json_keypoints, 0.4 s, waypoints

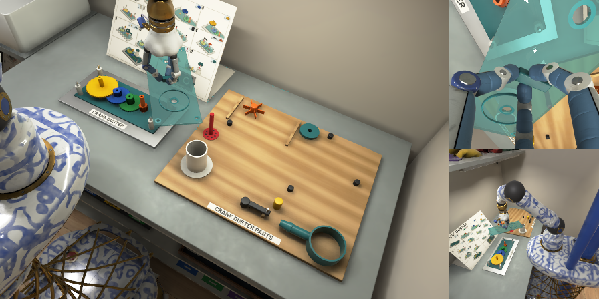R 464 -92 175, -2 1 -100, 66 -75 -2, 14, tips 0 -15 146, 12 8 146, -13 8 146. Base. Camera -101 -532 785, 56 24 -79, 48 -87 7
{"arm": {"points": [465.9, -93.1, 294.6, 452.6, -79.5, 175.0, 475.0, -104.9, 174.4], "thumb": [0.0, -14.6, 145.6], "index": [12.3, 8.2, 146.4], "middle": [-12.9, 8.3, 146.5]}, "base": [0.0, 0.0, 0.000]}

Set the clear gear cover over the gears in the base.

{"arm": {"points": [452.2, -10.9, 287.6, 441.9, -8.6, 167.6, 460.9, -14.9, 167.6], "thumb": [0.0, -8.1, 142.2], "index": [1.2, 3.5, 141.1], "middle": [0.1, 3.3, 139.5]}, "base": [0.2, 0.2, 0.000]}
